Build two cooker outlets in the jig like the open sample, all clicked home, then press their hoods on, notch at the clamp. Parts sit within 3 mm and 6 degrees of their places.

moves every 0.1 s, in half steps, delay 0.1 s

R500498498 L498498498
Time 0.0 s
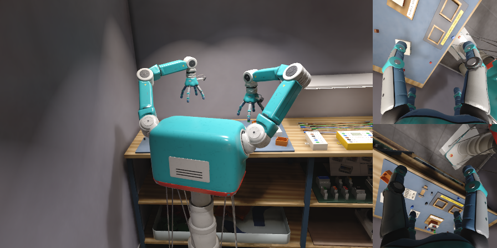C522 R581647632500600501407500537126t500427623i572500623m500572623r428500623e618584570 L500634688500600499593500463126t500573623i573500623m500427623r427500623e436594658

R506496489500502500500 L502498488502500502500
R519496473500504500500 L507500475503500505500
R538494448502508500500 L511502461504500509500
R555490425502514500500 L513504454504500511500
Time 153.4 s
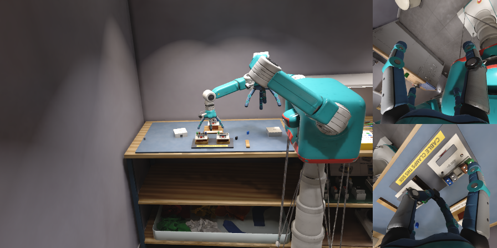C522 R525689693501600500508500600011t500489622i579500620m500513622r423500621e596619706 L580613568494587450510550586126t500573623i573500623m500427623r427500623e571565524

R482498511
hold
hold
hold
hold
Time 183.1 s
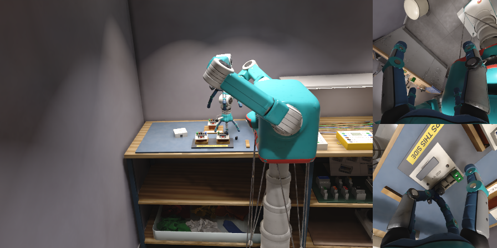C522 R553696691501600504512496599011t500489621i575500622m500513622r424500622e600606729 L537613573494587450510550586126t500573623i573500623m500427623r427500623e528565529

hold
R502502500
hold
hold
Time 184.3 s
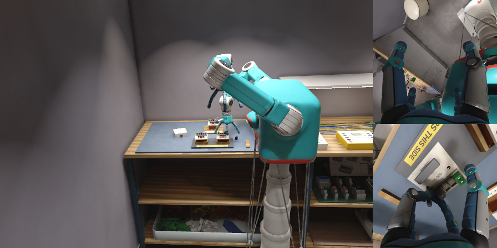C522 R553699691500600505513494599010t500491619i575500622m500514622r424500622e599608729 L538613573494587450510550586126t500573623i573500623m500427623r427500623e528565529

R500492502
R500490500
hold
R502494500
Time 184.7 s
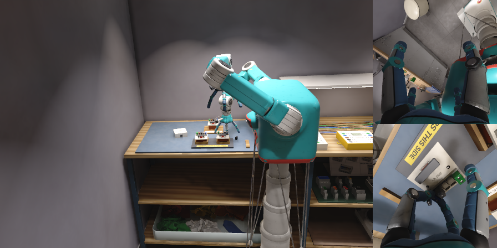C522 R553697691502600505513495599010t500490620i575500622m500514622r424500622e599607729 L537613573494587450510550586126t500573623i573500623m500427623r427500623e528565529

hold
hold
R502502500t500524481m500461464
R502506500t500509495m500483491
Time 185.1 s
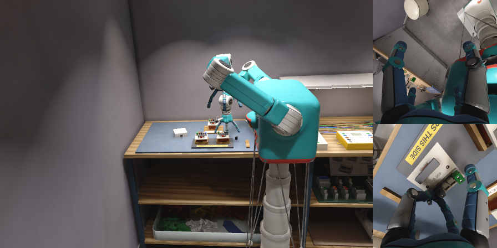C522 R553697691502600505513495599010t500490620i575500622m500514623r424500622e600607729 L537613573494587450510550586126t500573623i573500623m500427623r427500623e528565529

Rt500499500m500501500
R500500500t500498500m500502500
Rt500498500m500503500
hold
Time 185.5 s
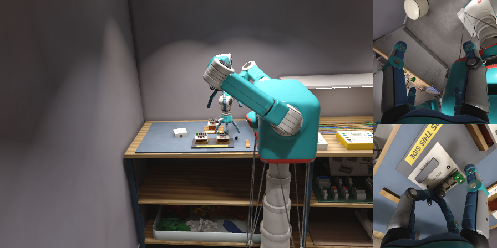C522 R553698691501600505513495599015t500488620i575500622m500516623r424500622e599607729 L537613573494587450510550586126t500573623i573500623m500427623r427500623e528565529

hold
R502494500t500500499
R502478500
R500460510t500500499
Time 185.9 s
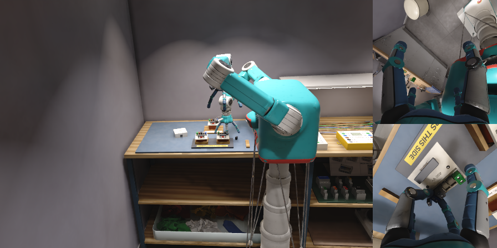C522 R553698692502600505513495599018t500486620i575500622m500518623r424500622e599607729 L537613573494587450510550586126t500573623i573500623m500427623r427500623e528565529

R496452544i501500499m500501500r499500499
R492456578498498500500t500497502i511500494m500502500r489500494
R487472601t500496503i512500494r484500491
R487488614498498502500t500495503i512500493r484500490
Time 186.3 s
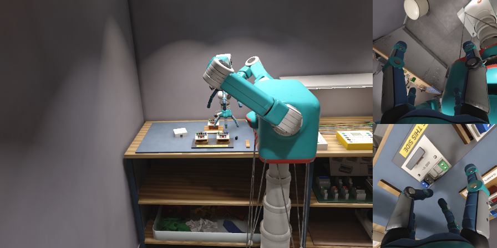C522 R552689700502600504512495599019t500486620i577500621m500518623r422500621e606598728 L537613573494587450510550586126t500573623i573500623m500427623r427500623e528565529

R488496618i511500492
R488498618500498502500t500497501i508500494r494500495
R486500617498496502500i508500494r496500496
R486500617r497500497
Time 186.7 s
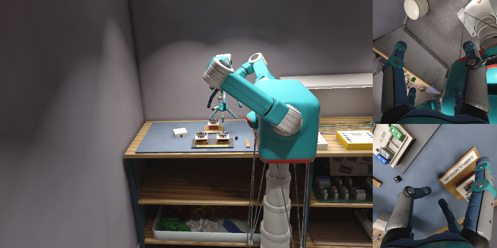C522 R550688726501600503512497599025t500481623i592500612m500520623r407500612e610595727 L537613573494587450510550586126t500573623i573500623m500427623r427500623e528565529

R486500617
R486500617500496500500
R489502616498496500500e462536507
R489508616
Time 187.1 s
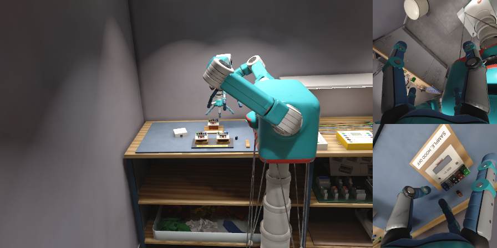C522 R547688751500600501509499600026t500480623i596500609m500520623r404500609e606600728 L537613573494587450510550586126t500573623i573500623m500427623r427500623e528565529

R487520603500498502500
R493534582
R496536552
R500532524
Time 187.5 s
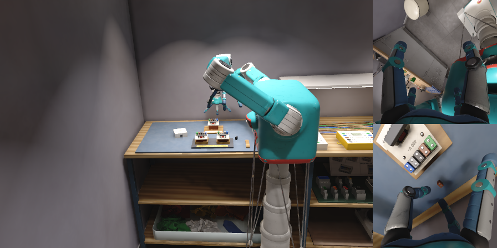C522 R545693773500600499508501600026t500480623i596500609m500520623r404500609e595611729 L537613573494587450510550586126t500573623i573500623m500427623r427500623e528565529

R501518508
R502504502
hold
hold
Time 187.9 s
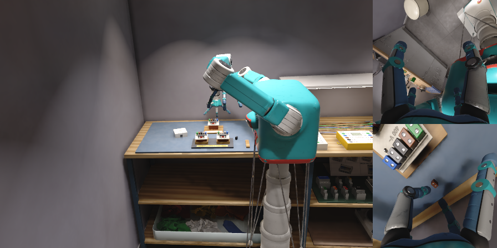C522 R545698776500600500508500600026t500480623i596500609m500520623r404500609e592616729 L537613573494587450510550586126t500573623i573500623m500427623r427500623e528565529

R500512498500498500500
R499530496
R499542496500498500500
R500542498
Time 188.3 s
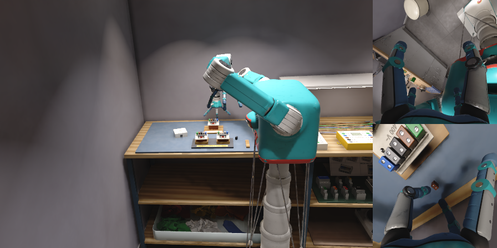C522 R545701775500600500507500600026t500480623i596500609m500520623r404500609e591618729 L537613573494587450510550586126t500573623i573500623m500427623r427500623e528565529

R502534498
R502524500t500504500m500496500
R502512500t500505500m500495500
R500504498t500505500
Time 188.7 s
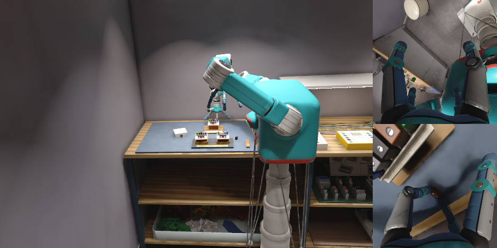C522 R545709775500600500507500600025t500481623i596500609m500519623r404500609e589624728 L537613573494587450510550586126t500573623i573500623m500427623r427500623e528565529

R500498500t500505500m500495500
Rt500505500m500495500
Rt500500499m500497500
Rt500515491i499500501m500478486r502500502
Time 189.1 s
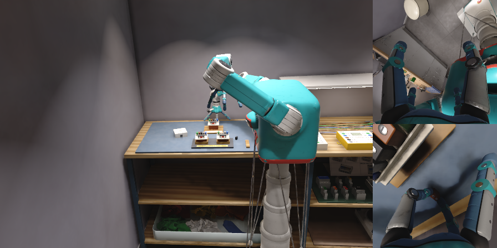C522 R544710775500600500507500600015t500486624i596500609m500515624r404500609e589624728 L537613573494587450510550586126t500573623i573500623m500427623r427500623e528565529

R502494500t500528478i497500503m500462465r504500503
R502476498t500535467i494500505m500457447r505500504
R501452496i493500505m500458450r505500504
R501420486i494500504m500458451r505500504
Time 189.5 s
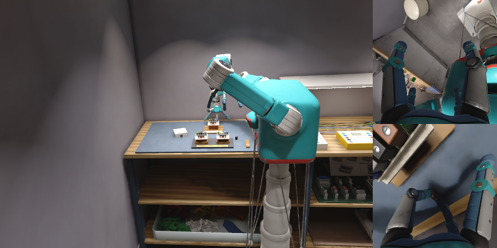C522 R544708775500600500507500600011t500488622i593500611m500512622r407500611e590623728 L537613573494587450510550586126t500573623i573500623m500427623r427500623e528565529

R502400470t500533469i495500504r505500504
R501406439t500533470i494500504r506500504
R500428411500502500500r506500504
R502460391r506500504
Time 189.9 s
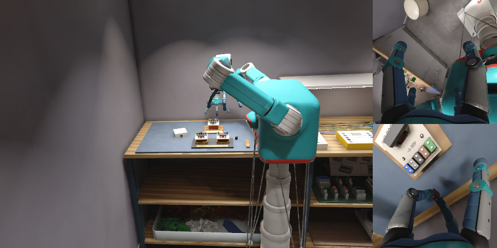C522 R544690768500600500507500600011t500488621i587500616m500512622r413500616e598608729 L537613573494587450510550586126t500573623i573500623m500427623r427500623e528565529

R500484378500502500500i496500502r506500503
R501498374498502500500i496500502r506500503
R501500374498502500500i496500502
R503500374498502500500i496500502r504500502
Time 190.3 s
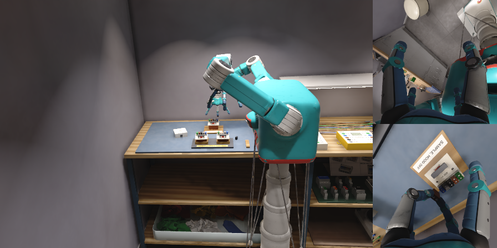C522 R544685743500600501508499600011t500488621i581500619m500512622r420500620e606598728 L537613573494587450510550586126t500573623i573500623m500427623r427500623e528565529

R501500374498504500500
R501500376i497500501r503500501
R500502378
R503508387500502500500
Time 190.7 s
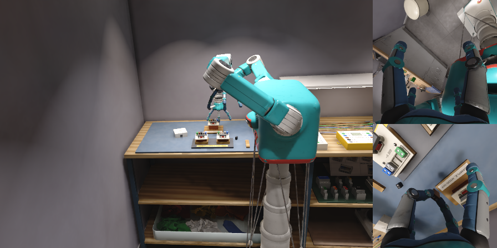C522 R543686716500600500510500599011t500488621i577500621m500512622r424500622e606598728 L537613573494587450510550586126t500573623i573500623m500427623r427500623e528565529

R502512401e459526503
R501518429
R499520459
R503514482
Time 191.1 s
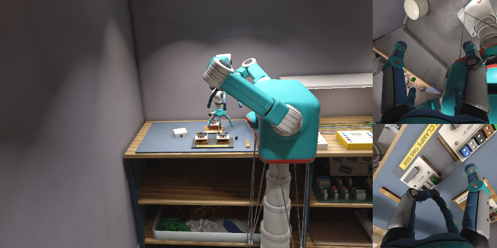C522 R543689695500600501511499599011t500488621i576500621m500512622r425500622e598603729 L537613573494587450510550586126t500573623i573500623m500427623r427500623e528565529

hold
hold
hold
R500502500
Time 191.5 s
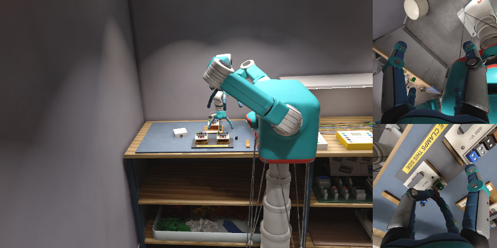C522 R543691693500600501511499599011t500488621i576500621m500512622r425500622e596605729 L537613573494587450510550586126t500573623i573500623m500427623r427500623e528565529

R500506500502502498500
R502514500
R502520500
R502520500
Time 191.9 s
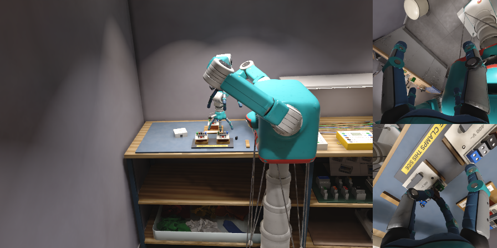C522 R543693693501600501512498599011t500488621i576500621m500512622r425500622e595606729 L537613573494587450510550586126t500573623i573500623m500427623r427500623e528565529

R500516500
R500514500
R502510498
R502504498
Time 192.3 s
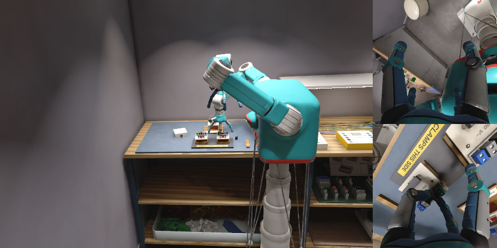C522 R543697693501600501512498599011t500488621i576500621m500512622r425500622e594609729 L537613573494587450510550586126t500573623i573500623m500427623r427500623e528565529

hold
hold
R502510500
R504516501
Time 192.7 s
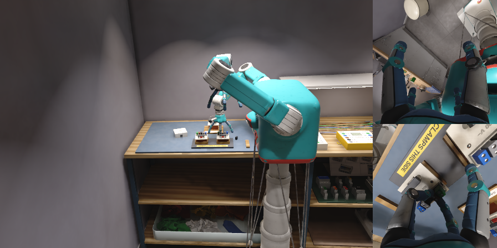C522 R543697693501600502512498599011t500488621i576500621m500512622r425500622e594609729 L537613573494587450510550586126t500573623i573500623m500427623r427500623e528565529

R506522501
R504526501t500532471i499500501m500457450
R504526501
R506522503m500457452
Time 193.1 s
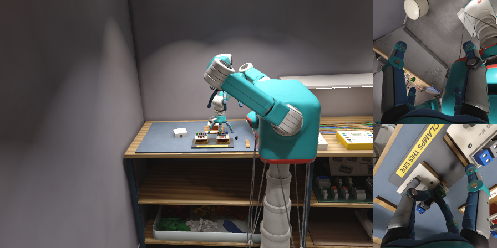C522 R543698693500600502512498599010t500489620i576500621m500513621r425500622e594610729 L538613573494587450510550586126t500573623i573500623m500427623r427500623e528565529

R504510503
R502498500
R502494500
R502490500
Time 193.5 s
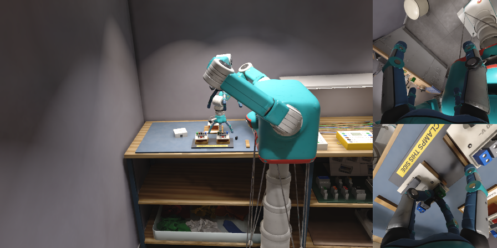C522 R543698693501600502512498599010t500489621i575500622m500513621r425500622e594610729 L537613573494587450510550586126t500573623i573500623m500427623r427500623e528565529

hold
hold
hold
R500500500t500526479m500462466
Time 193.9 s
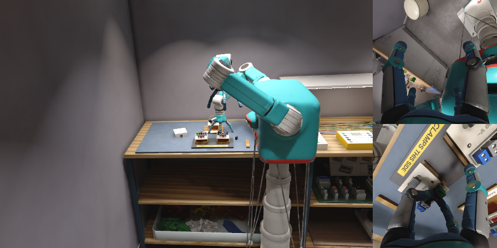C522 R543697693501600502512498599011t500489621i575500622m500513622r425500622e594609729 L537613573494587450510550586126t500573623i573500623m500427623r427500623e528565529

R500502500t500510495m500484492
Rt500499500m500500501
Rt500498500m500501500
R502500500t500497499m500503499
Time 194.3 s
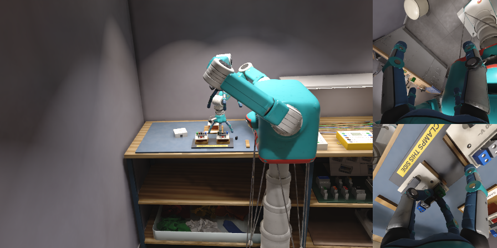C522 R543698693501600502512498599014t500487622i575500622m500514623r425500622e594609729 L537613573494587450510550586126t500573623i573500623m500427623r427500623e528565529

hold
Ri501500499m500502499r499500499
R502494498
R510478502500502500500t500499501i506500497m500502501r494500497
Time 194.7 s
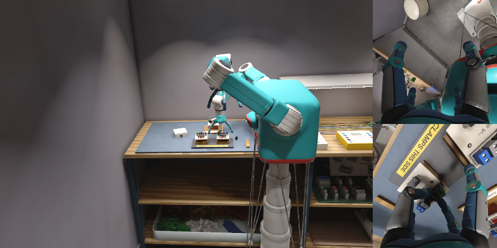C522 R543698693501600502512498599019t500485621i575500622m500517622r425500621e594610729 L537613573494587450510550586126t500573623i573500623m500427623r427500623e528565529

R521462506500508500500t500498502i513500493m500502501r490500495
R558460515500526500500t500497502i514500492m500502501r487500493
R595468524498542502500t500497502i513500492m500502501r489500493
R609492526498548502500i510500493r489500492
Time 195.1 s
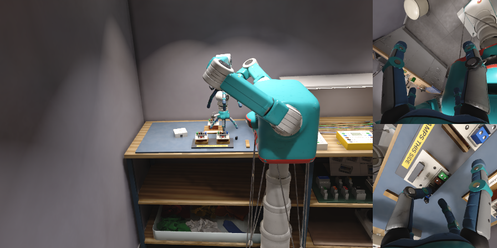C522 R551691695501600501525499597023t500482622i587500616m500518623r415500616e601603729 L537613573495587450510550586126t500573623i573500623m500427623r427500623e528565529

R598516522498546500500i507500494r491500494
R561532513500532500500t500499500
R527536507500518500500i502500498
R508524501500508500500i502500498r499500499
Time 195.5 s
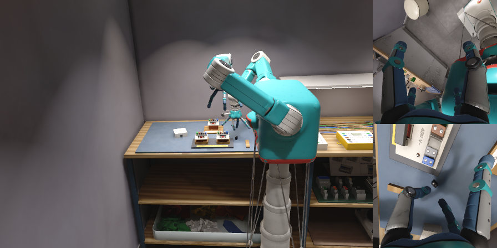C522 R568695699500600500551500586026t500481623i593500611m500519623r404500609e614592726 L537613573494587450510550586126t500573623i573500623m500427623r427500623e528565529

R502506500i502500498
R502498500500500500500
Ri502500498
R500500500i504500496
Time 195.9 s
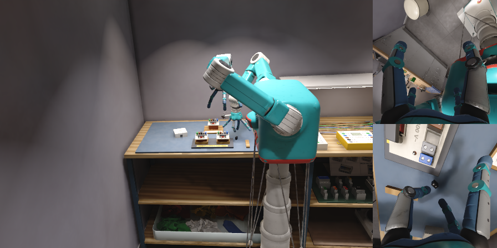C522 R569698699500600500553500585026t500480623i592500612m500519623r404500608e613593726 L537613573494587450510550586126t500573623i573500623m500427623r427500623e528565529

R500514500
R502530500
R504542499
R502544498
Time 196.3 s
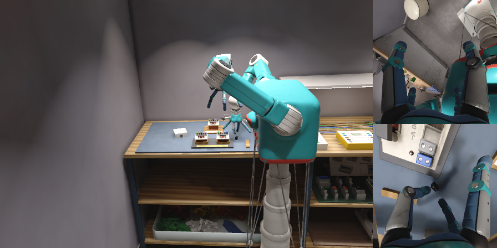C522 R569702699500600500553500585026t500480623i592500612m500519623r404500608e611596727 L537613573494587450510550586126t500573623i573500623m500427623r427500623e528565529

R500536500
R500522500t500504500m500496500
R502512498t500505500m500495500
R502504500t500505500m500495500
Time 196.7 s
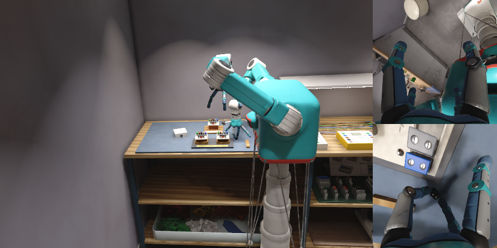C522 R569710699500600500553500585023t500482623i592500612m500518623r404500608e608602729 L537613573494587450510550586126t500573623i573500623m500427623r427500623e528565529

Rt500505500m500495500
Rt500505500m500495500
Rt500501499m500498499
Rt500515490i503500498m500477485r502500502
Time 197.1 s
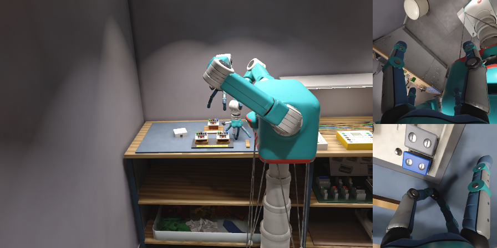C522 R569710699500600500553500585015t500486624i592500612m500515624r404500608e608603729 L537613573494587450510550586126t500573623i573500623m500427623r427500623e528565529

R500496500t500528477i501500500m500461464r505500504
R500480498500498500500t500535467i497500502m500456448
R498458498500494500500t500534469i494500504m500457449r505500504
R490430498500484500500i494500504r505500504
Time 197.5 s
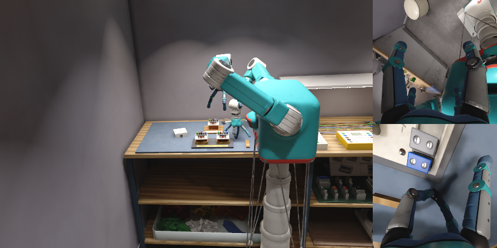C522 R569707699500600500552500585011t500489621i591500613m500513622r408500612e608602729 L537613573494587450510550586126t500573623i573500623m500427623r427500623e528565529

R479412494500472500500t500532471i497500502r505500504
R454416485500462500500r506500504
R429434479500458500500i501500499r506500504
R417462476500460500500r506500504
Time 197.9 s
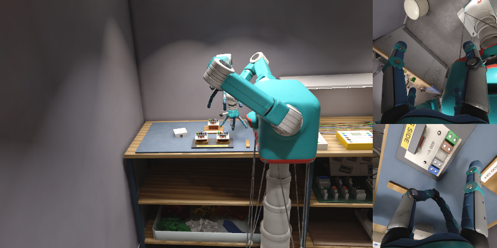C522 R562691697500600500531500595011t500489621i583500619m500513622r414500616e612593726 L538613573494587450510550586126t500573623i573500623m500427623r427500623e528565529

R421488477500468500500r506500503
R444508484500480500500r506500503e444538506
R469518490500488500500e463524503
R489512496r505500502
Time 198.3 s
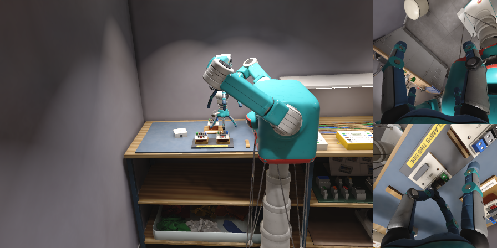C522 R547689693501600500511500599011t500489621i581500620m500513622r421500620e601602729 L537613573494587450510550586126t500573623i573500623m500427623r427500623e528565529

hold
hold
R502498500500500502500
hold
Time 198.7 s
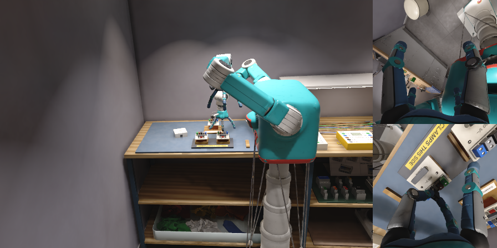C522 R546691693500600500510500600011t500489621i581500620m500513622r424500621e599603729 L537613573494587450510550586126t500573623i573500623m500427623r427500623e528565529

hold
R500502500504504499500
R498506498509506498500
R498514498509504498500
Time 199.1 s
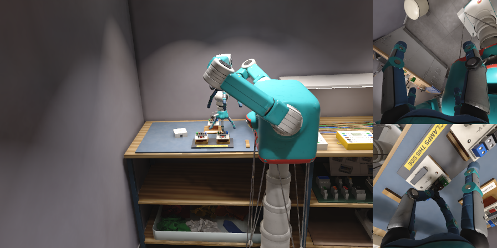C522 R546691693501600502512498599011t500489621i581500620m500513622r425500622e598604729 L537613573494587450510550586126t500573623i573500623m500427623r427500623e528565529

R500520498
R502520500500500500500
R502516500
R502514498
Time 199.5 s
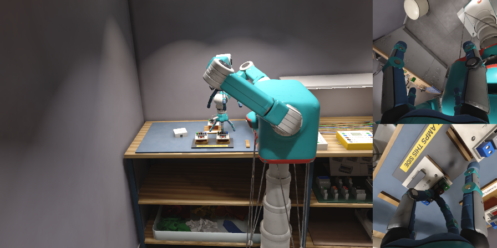C522 R546696693502600505513495599011t500489621i581500620m500513622r425500622e595607729 L537613573494587450510550586126t500573623i573500623m500427623r427500623e528565529

R500510498t500531472m500457448
R500506500
hold
hold
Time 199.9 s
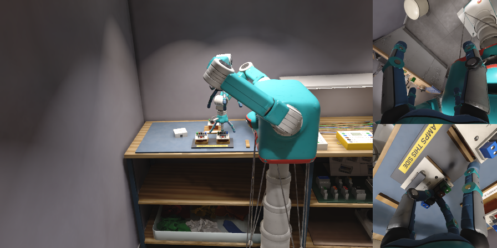C522 R546697692501600505512495599011t500489621i581500620m500513622r425500622e595609729 L538613573494587450510550586126t500573623i573500623m500427623r427500623e528565529

hold
R502510500
R504516501
R506522503
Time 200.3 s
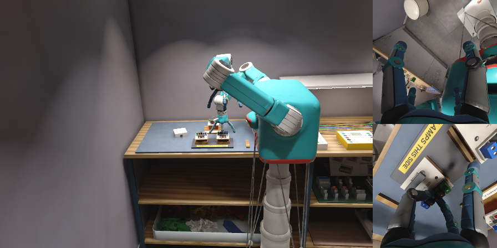C522 R546698692501600505512495599010t500489621i581500620m500513622r425500622e594609729 L538613573494587450510550586126t500573623i573500623m500427623r427500623e528565529

R504528503
R504526503t500531471m500457451
R504522503
R504510503
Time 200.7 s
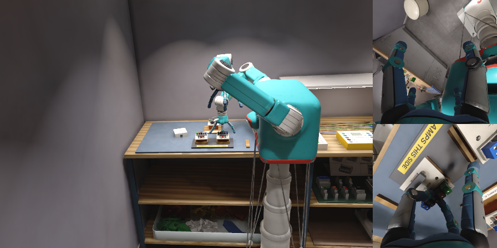C522 R546698692500600505512495599010t500490619i581500620m500514621r425500622e594609729 L538613573494587450510550586126t500573623i573500623m500427623r427500623e528565529

R502498502
R500494502
R500492500
R500492500
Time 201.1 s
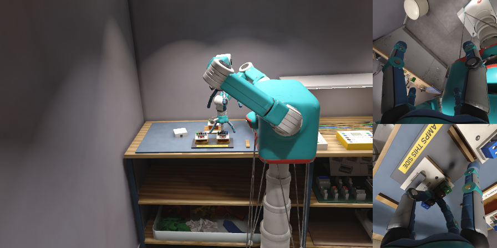C522 R546698692502600505512495599010t500490620i581500620m500514622r425500622e595609729 L537613573494587450510550586126t500573623i573500623m500427623r427500623e528565529

hold
hold
R502496500
Rt500525481i503500498m500461466
